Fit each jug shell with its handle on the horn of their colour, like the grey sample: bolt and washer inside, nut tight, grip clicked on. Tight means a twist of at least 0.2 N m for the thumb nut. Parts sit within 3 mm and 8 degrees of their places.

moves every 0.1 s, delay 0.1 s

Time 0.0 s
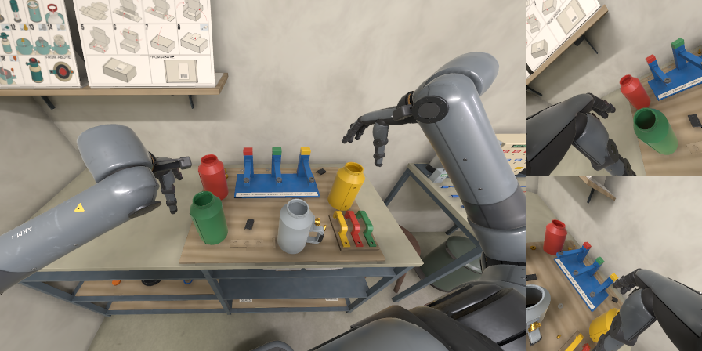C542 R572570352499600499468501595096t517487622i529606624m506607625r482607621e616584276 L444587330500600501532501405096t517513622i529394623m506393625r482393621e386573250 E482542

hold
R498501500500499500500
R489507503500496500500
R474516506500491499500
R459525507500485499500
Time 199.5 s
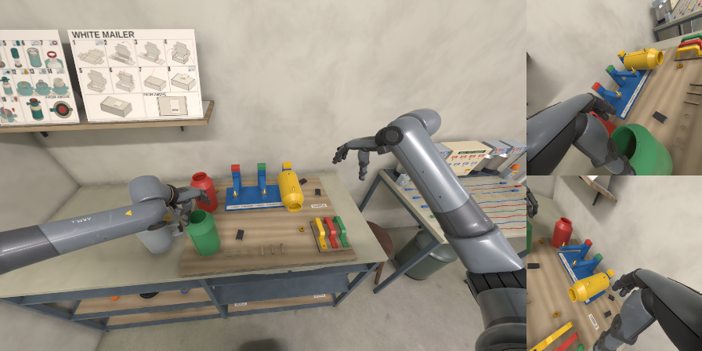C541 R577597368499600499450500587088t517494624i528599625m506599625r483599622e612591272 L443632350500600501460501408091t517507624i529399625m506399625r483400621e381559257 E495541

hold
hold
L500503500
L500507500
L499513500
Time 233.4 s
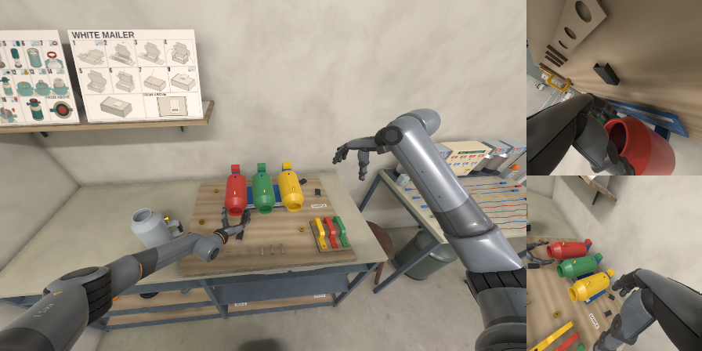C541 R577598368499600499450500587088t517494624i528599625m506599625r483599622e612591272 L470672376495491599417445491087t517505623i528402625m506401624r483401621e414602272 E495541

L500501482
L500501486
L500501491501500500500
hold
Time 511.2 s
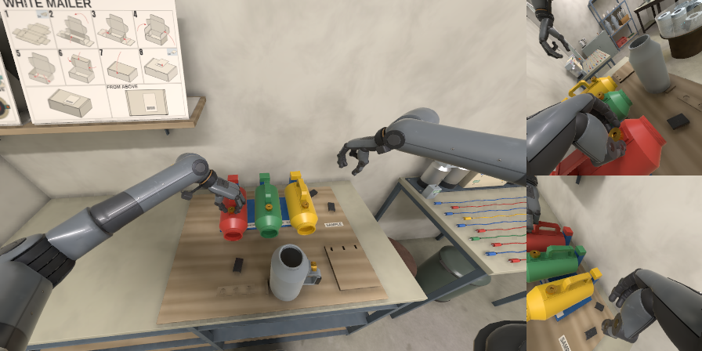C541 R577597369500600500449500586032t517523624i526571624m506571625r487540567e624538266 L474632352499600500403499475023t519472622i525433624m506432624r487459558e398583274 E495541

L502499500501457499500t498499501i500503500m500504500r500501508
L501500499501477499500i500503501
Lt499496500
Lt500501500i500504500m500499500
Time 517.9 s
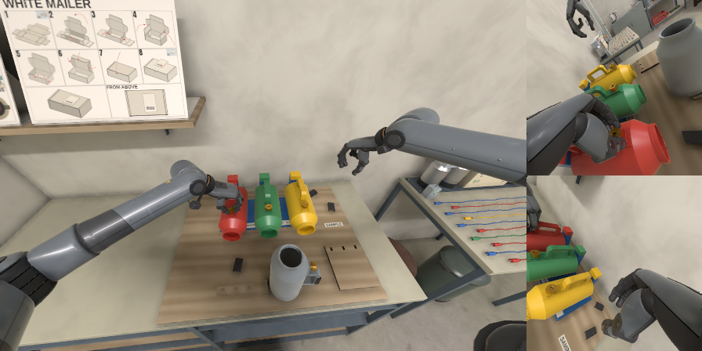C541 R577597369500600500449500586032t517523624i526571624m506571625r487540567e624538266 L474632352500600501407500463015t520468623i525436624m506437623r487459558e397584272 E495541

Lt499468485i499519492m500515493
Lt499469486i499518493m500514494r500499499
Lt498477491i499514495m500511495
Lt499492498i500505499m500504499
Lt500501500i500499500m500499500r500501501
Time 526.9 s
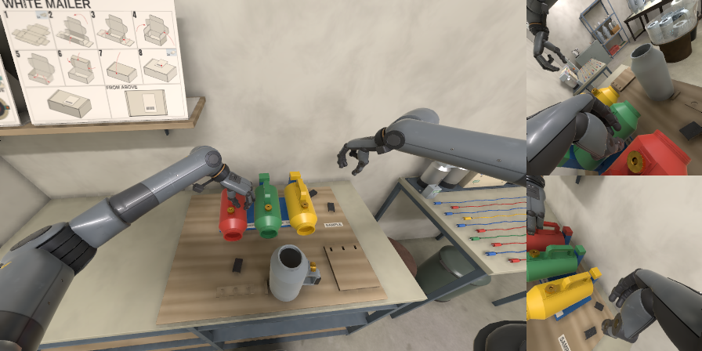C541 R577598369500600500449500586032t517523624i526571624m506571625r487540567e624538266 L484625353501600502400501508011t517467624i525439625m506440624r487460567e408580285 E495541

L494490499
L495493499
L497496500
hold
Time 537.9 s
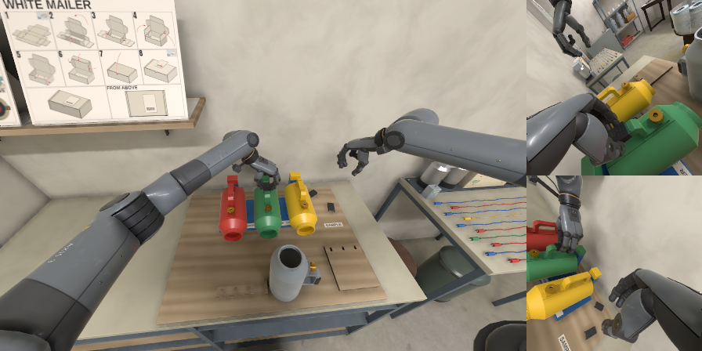C541 R577598369500600500449500586032t517523624i526571624m506571625r487540567e624538267 L507625375500600501400500493022t516473623i525434624m506434624r487458558e438575300 E495541

L498517501t508450471i498527489m500526487r500499499
L498521501
L498522501r500500499
L498523502
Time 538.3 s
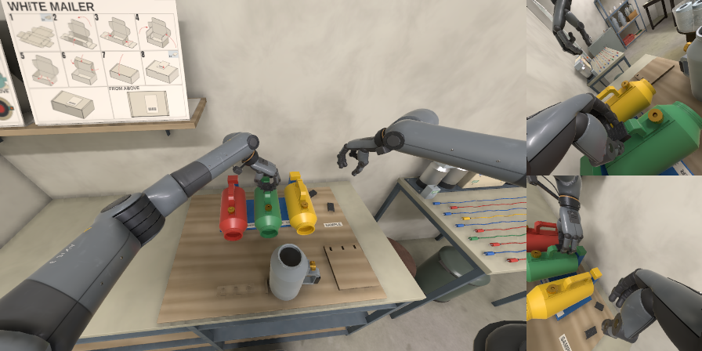C541 R577597370500600500449500586032t517523624i526571624m506571625r487540567e624538268 L507626377500600503400500493022t515472623i525434624m506434624r486457557e439576301 E495541

hold
L498521502
R501503505 L498516502498500502500
L498510502
L498504502
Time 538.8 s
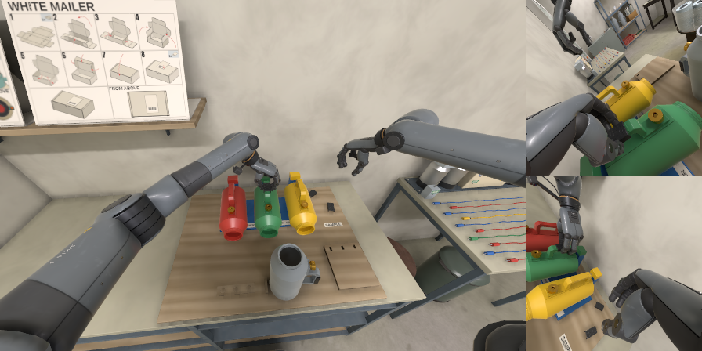C541 R577598370500600500449500586032t517523624i526571624m506571625r487540567e624538268 L507626376500600502400500493022t515473623i525434624m506434623r486457557e439576301 E495541

L498498502
R499500502 L498496502
L498496501
L498496501
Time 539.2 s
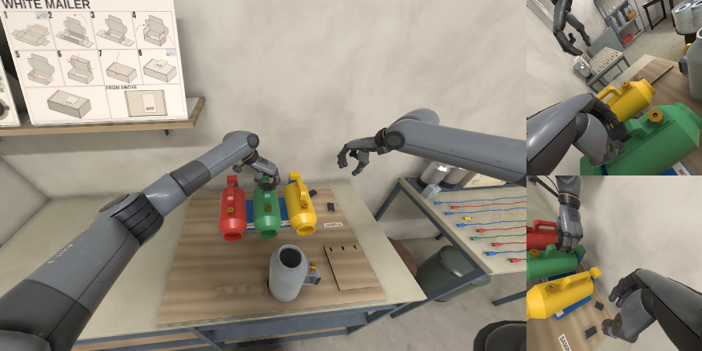C541 R577598369500600500449500586032t517523624i526571624m506571625r487540567e624538266 L507625375499600501400499493022t516472623i525434624m506434624r486457557e438575299 E495541

L499496501
hold
hold
hold
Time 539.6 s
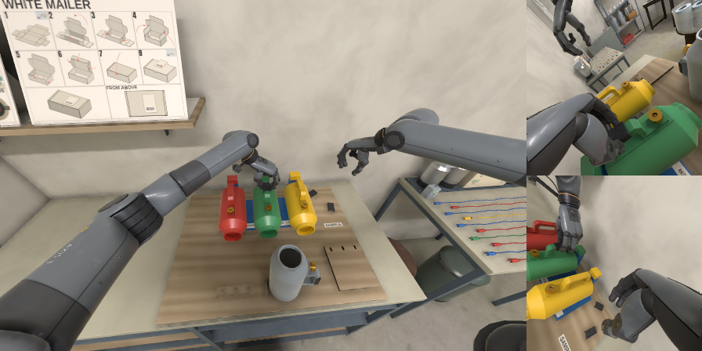C541 R577598369500600500449500586032t517523624i526571624m506571625r487540567e624538266 L507625375499600501400499492022t516472623i525434624m506434624r486457557e437575299 E495541

L499498501
L499499501
L499499500500500499500
L500500500
Lt505460482i498521492m500520491
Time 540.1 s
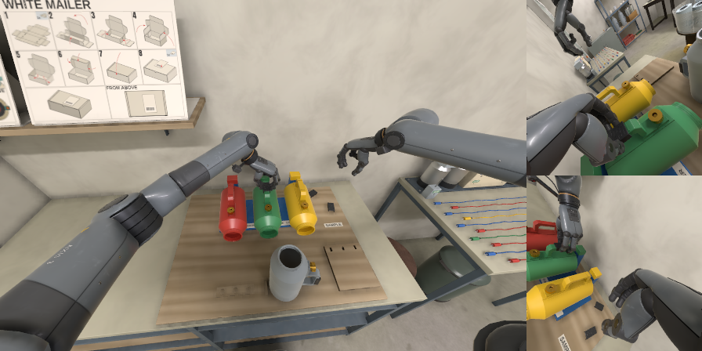C541 R577598369500600500449500586032t517523624i526571624m506571625r487540567e624538266 L507625375500600501400500492022t516472623i525434624m506434624r486457557e437576299 E495541

Lt501485496i499507498m500507498
Lt500501500i500499500m500499500
Lt500501500
Lt500501500i500498500m500498500
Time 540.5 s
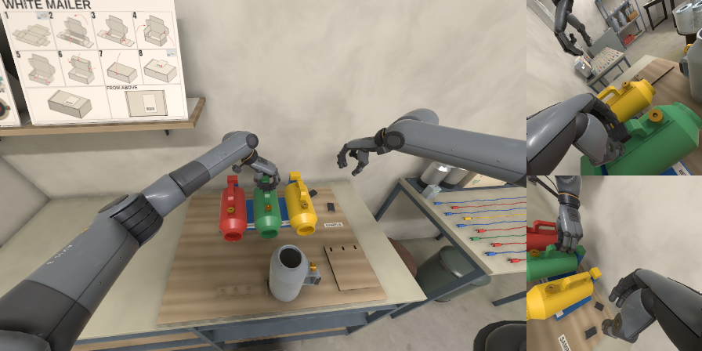C541 R577598369500600500449500586032t517523624i526571624m506571625r487540567e624538266 L507625375500600501400500492026t516475624i525432624m506432624r486457557e437576299 E495541

Lt500501499i500498500m500498500
Lt500505499i501494500m500495500r500501502
Lt501508500i501492500m500493500r500501505
Lt501505500i500495500m500495500r500502506
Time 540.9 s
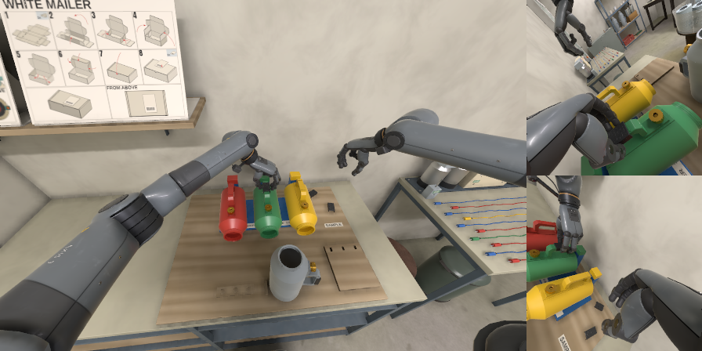C541 R577598369500600500449500586032t517523624i526571624m506571625r487540567e624538266 L507625375500600501400500492036t516480623i526427624m506428624r487458559e438576299 E495541

Li500499500m500498500r500502506
Lt500499500r500501505
L499497500
L500493500r500500502
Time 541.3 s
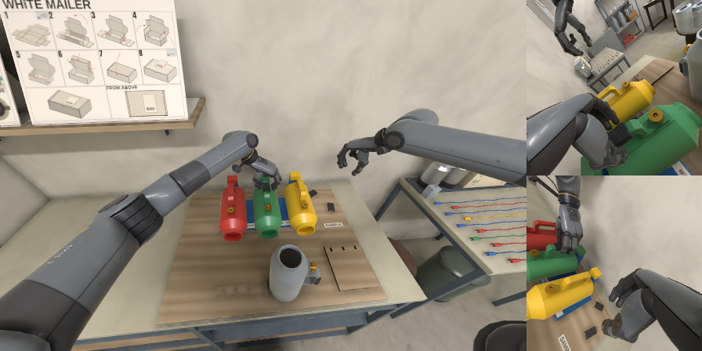C541 R577598369500600500449500586032t517523624i526571624m506571625r487540567e624538266 L507625375500600501400500493039t517481623i526425624m506425624r487460565e438575299 E495541

L500488500
L500485499r500500501
L500486500
L500491500
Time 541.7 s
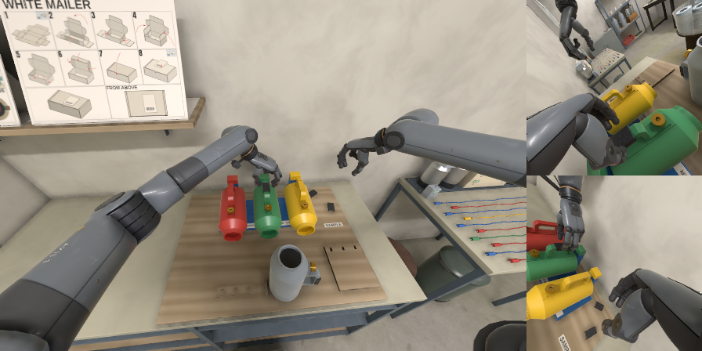C541 R577598369500600500449500586032t517523624i526571624m506571625r487540567e624538266 L507619375500600501400500493039t517481623i526426624m506425624r487460567e437574300 E495541

L499496500
hold
L500500500
hold
hold
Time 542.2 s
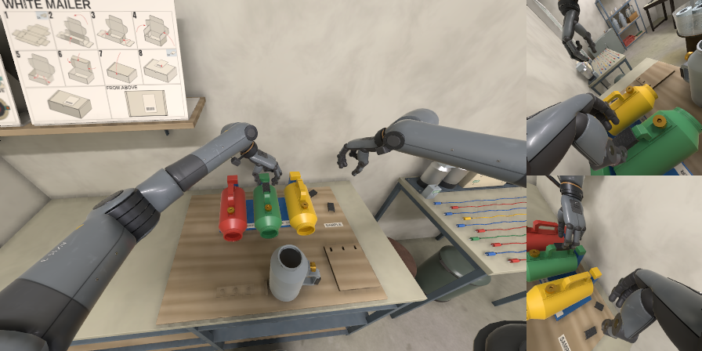C541 R577598369500600500449500586032t517523624i526571624m506571625r487540567e624538266 L507618375500600501400500492039t517481623i526426624m506425624r487460567e437573300 E495541

hold
L496497495500499500500
L492494490500497500500e478501495
L484490481500495500500
L477487473500493500500
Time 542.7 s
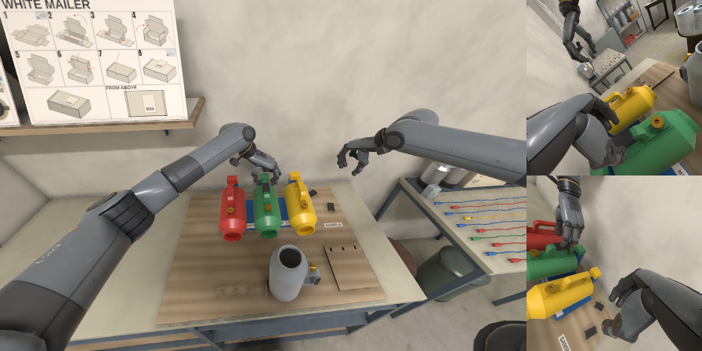C541 R577598369500600500449500586032t517523624i526571624m506571625r487540567e624538266 L504616372499600501401500489039t517481623i526426624m506425624r487460567e428574297 E495541

L470486466500490500500
L467486461500489500500
L466487460499489500500
L465487462499488499500
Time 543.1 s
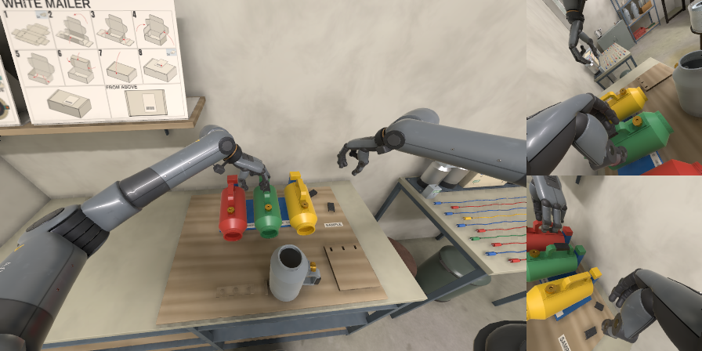C541 R577598369500600500449500586032t517523624i526571624m506571625r487540567e624538266 L492610357500600502403500475039t517481623i526426624m506425624r487460567e406576285 E495541

L464488463499488500500
L462489465499487500500
L460489468499487500500
L458488470500487500500
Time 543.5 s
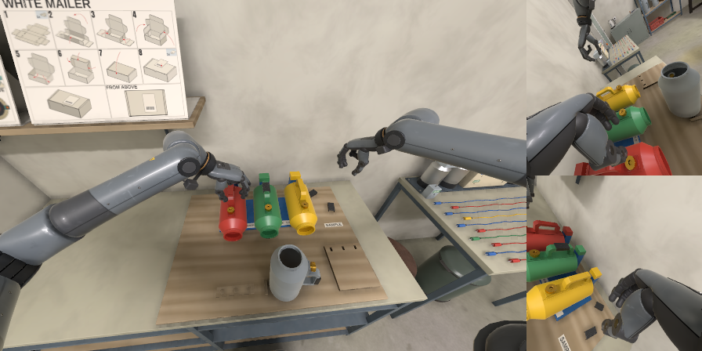C541 R577598369500600500449500586032t517523624i526571624m506571625r487540567e624538266 L476605342500600501410501457039t517481623i526426624m506425624r487460567e389573268 E495541

L455488474500486500500
L453489478499485500500
L451490484499484500500e479463450
L450490490499484500500e485457453
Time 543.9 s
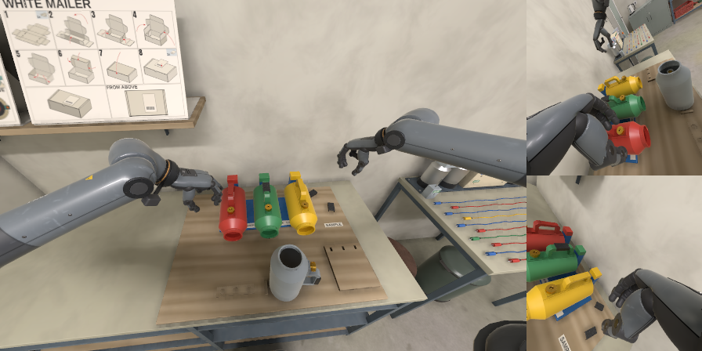C541 R577598369500600500449500586032t517523624i526571624m506571625r487540567e624538266 L456600331501600502421501439039t517481623i526426624m506425624r487460567e377561246 E495541

L449491496499485500500
L449492501500485500500
L449492507500484501500
L449493511499484501500
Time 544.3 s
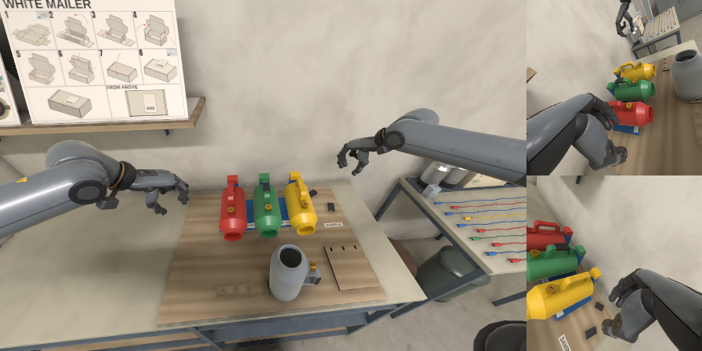C541 R577598369500600500449500586032t517523624i526571624m506571625r487540567e624538266 L434597330501600502438502422039t517481623i526426624m506425624r487460567e376541231 E495541

L450495514500485500500
L451497517500486500500
L455499517500487500500
L461501516500489500500
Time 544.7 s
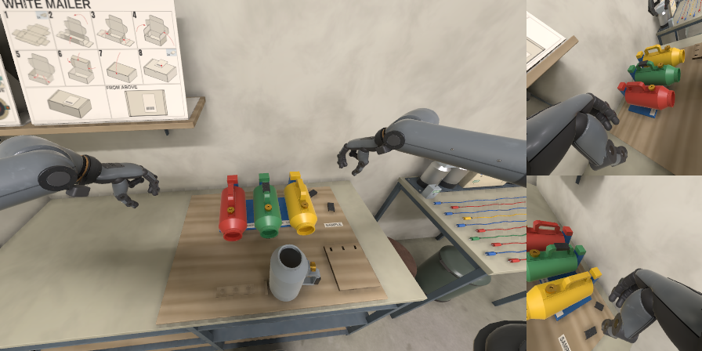C541 R577598369500600500449500586032t517523624i526571624m506571625r487540567e624538266 L413594336501600501456502410039t517481623i526426624m506425624r487460567e378535228 E495541

L472502512500492501500
L483502507500495501500
L493501503
L499500501500499500500
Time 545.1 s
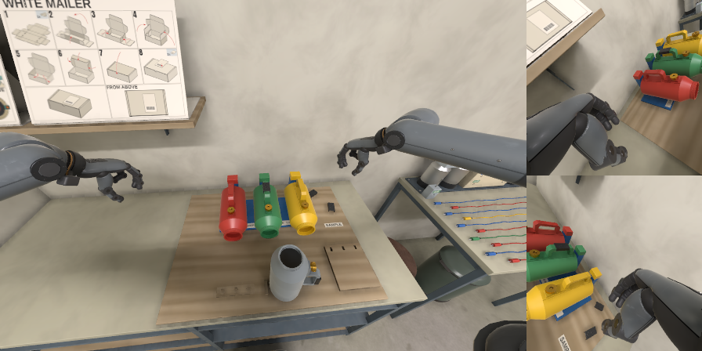C541 R577598369500600500449500586032t517523624i526571624m506571625r487540567e624538266 L402595340501600501466501406039t517481623i526426624m506425624r487460567e377540229 E495541

L500500500
hold
hold
hold
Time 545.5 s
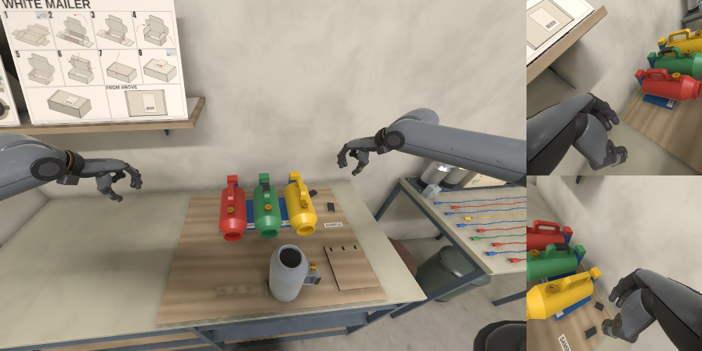C541 R577598369500600500449500586032t517523624i526571624m506571625r487540567e624538266 L402595341501600501466501406039t517481623i526426624m506425624r487460567e377540230 E495541

B499500504
B498500518
L500500499 B496500537
R498499500 L498500498 B494500554
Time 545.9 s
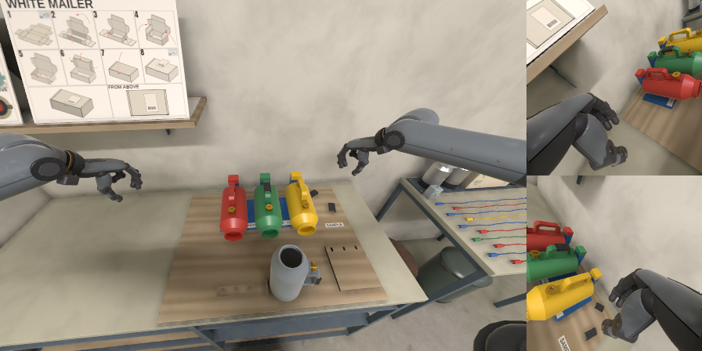C541 R577598369500600500449500586032t517523624i526571624m506571625r487540567e623538268 L402595340500600501466501406039t517481623i526426624m506425624r487460567e376540227 E495541

R496498499 B492500561
R496498499 L497500498 B493500560
B494500550
B496500535
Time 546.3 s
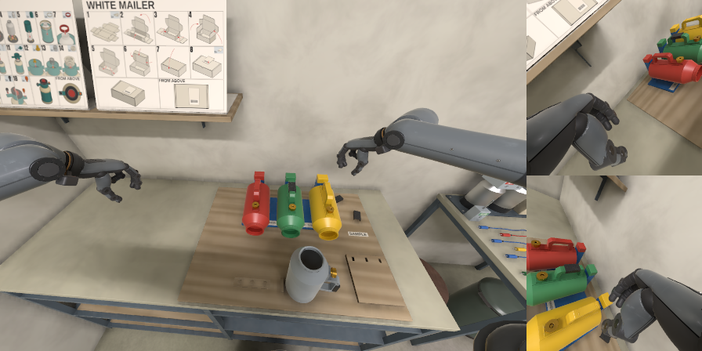C541 R577597370500600500449500586032t517523624i526571624m506571625r487540567e624538269 L402596340501600501466501406039t517481623i526426624m506425624r487460567e377539227 E495541

R504501501 L504499502 B498500515
R505501500
L502500502
hold
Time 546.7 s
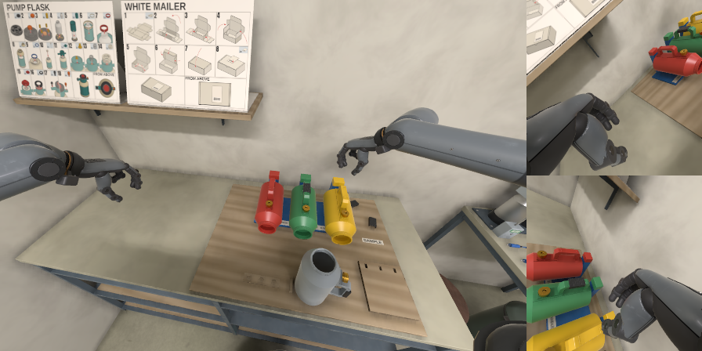C541 R577598369500600500449500586032t517523624i526571624m506571625r487540567e624538266 L402595340501600501466501406039t517481623i526426624m506425624r487460567e377540230 E495541

hold
hold
hold
hold
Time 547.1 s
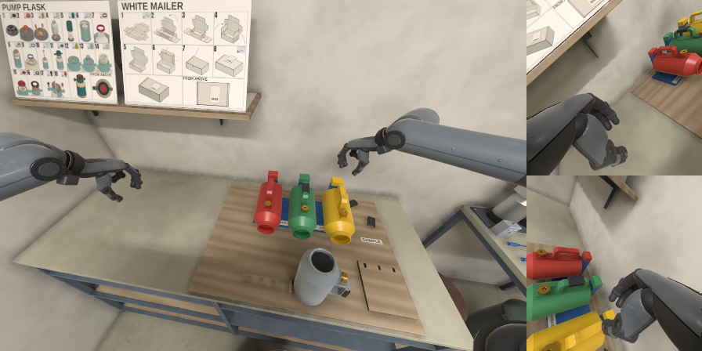C541 R577597369500600500449500586032t517523624i526571624m506571625r487540567e624538266 L402595341501600501466501406039t517481623i526426624m506425624r487460567e377540230 E495541

L501500500
hold
hold
hold
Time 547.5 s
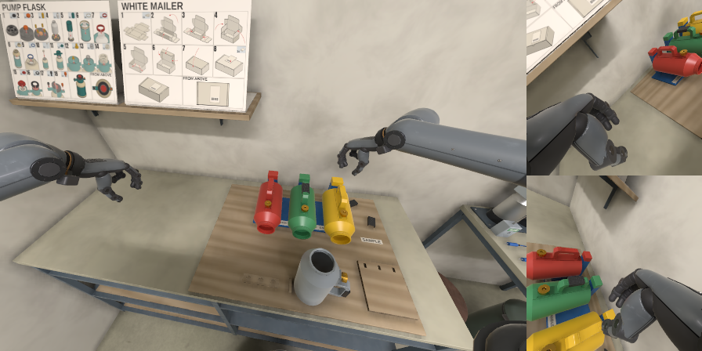C541 R577598369500600500449500586032t517523624i526571624m506571625r487540567e624538266 L402595340501600501466501406039t517481623i526426624m506425624r487460567e377540229 E495541

hold
R500499500e500504499 L500499500e501503500
Re500506499 Le501504500
Re500507499 Le501505500
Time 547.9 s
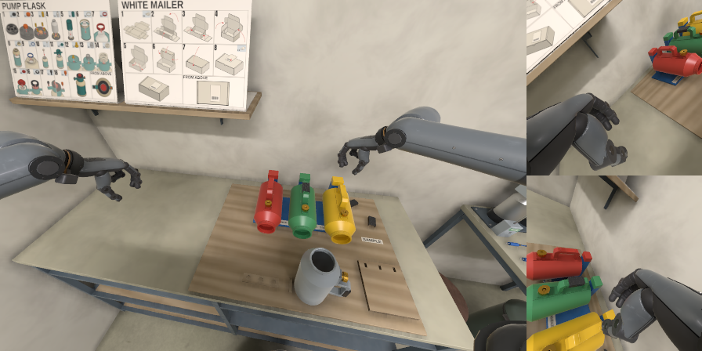C541 R577595369500600500449500586032t517523624i526571624m506571625r487540567e624538266 L402593340501600501466501406039t517481623i526426624m506425624r487460567e377539229 E495541

Re500507499 Le501505500
Re500509499 Le501507500
Re500511499 Le501508500
Re499512499 Le502510500
